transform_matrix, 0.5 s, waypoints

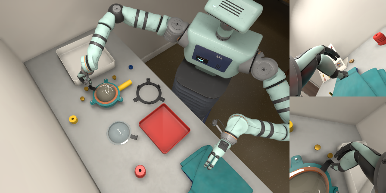R 505 -539 108, -3 20 -98, 17 -97 -20, 20, tips 13 23 104, 18 55 105, 3 56 105. L 564 199 168, 55 -5 -83, -83 8 -55, 50, tips 13 -8 104, 18 -70 106, 3 -71 105. Base. Camera 820 26 979, -41 -24 -88, -52 85 1
right matrix: 0.985 0.168 -0.033 0.505 0.171 -0.965 0.197 -0.539 0.001 -0.200 -0.980 0.108; gripper: 0.020; thumb: 0.013 0.023 0.104; index: 0.018 0.055 0.105; middle: 0.003 0.056 0.105
left matrix: -0.090 -0.831 0.549 0.564 -0.996 0.075 -0.050 0.199 0.000 -0.551 -0.835 0.168; gripper: 0.050; thumb: 0.013 -0.008 0.104; index: 0.018 -0.070 0.106; middle: 0.003 -0.071 0.105
base: 0.000 0.000 0.000

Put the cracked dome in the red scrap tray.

right matrix: 0.987 0.159 -0.035 0.503 0.163 -0.966 0.199 -0.538 -0.002 -0.202 -0.979 0.075; thumb: 0.013 0.024 0.104
left matrix: -0.090 -0.832 0.548 0.564 -0.996 0.074 -0.051 0.198 0.002 -0.550 -0.835 0.168; thumb: 0.013 -0.007 0.105; index: 0.018 -0.070 0.105
